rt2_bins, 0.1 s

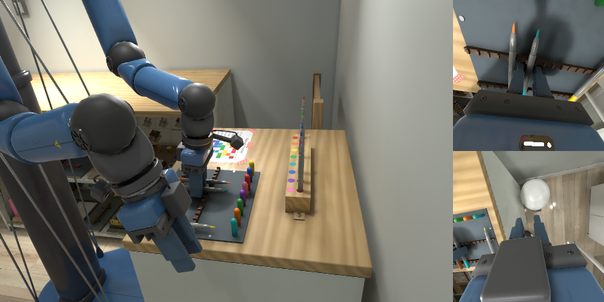R 510 -352 913, 34 0 -94, 0 -100 0, 24. L 426 -63 822, -12 0 -99, 0 -100 0, 22. Base. Camera 676 -674 1273, -24 85 -48, 97 22 -9

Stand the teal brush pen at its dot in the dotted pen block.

0 128 128 128 128 128 128 189 128 128 128 128 128 128 255 128 128 128
